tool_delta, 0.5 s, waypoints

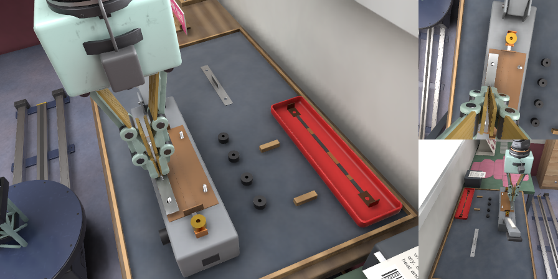R -117 359 311, 0 100 0, 94 0 34, 2. Camera 1245, -8 72 69, 99 11 0

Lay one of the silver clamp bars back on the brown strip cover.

R500500505500500500498
